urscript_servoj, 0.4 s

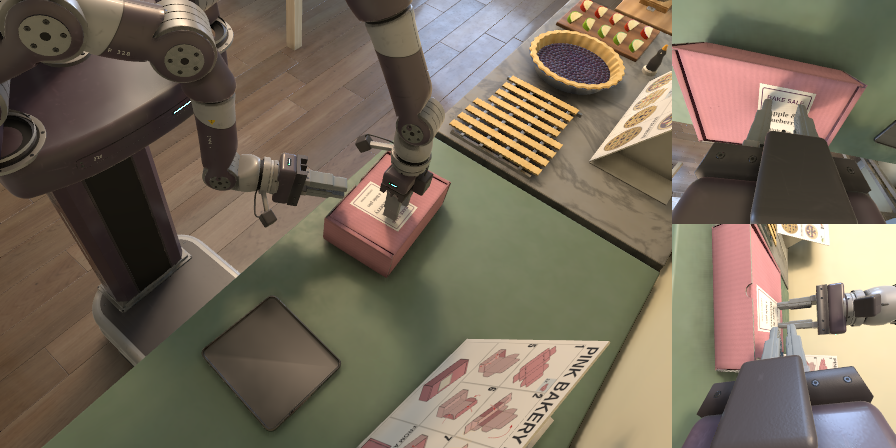R joints -57 57 43 82 16 -80 -89, 395 219 119, 74 65 -20, 15 13 98, 11. L joints 12 51 16 84 0 28 -7, 494 281 92, 0 0 -100, 9 -100 0, 34. Torso joints 787. Base. Camera 757 -303 876, -33 48 -81, 76 64 7
servoj([-1.0010, 0.9923, 0.7502, 1.4228, 0.2809, -1.3953, -1.5594]) # right
rq_move(225) # right
servoj([0.2067, 0.8907, 0.2861, 1.4726, 0.0045, 0.4931, -0.1228]) # left
rq_move(163) # left
set_torso([0.787])
set_base([0.000, 0.000, 0.0000])

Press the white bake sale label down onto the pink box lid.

servoj([-0.9301, 0.8605, 0.7586, 1.5282, 0.5745, -1.3755, -1.5674]) # right
rq_move(38) # right
servoj([0.2105, 0.8973, 0.3108, 1.4908, 0.0069, 0.4484, -0.1287]) # left
set_base([0.000, 0.000, 0.0002])
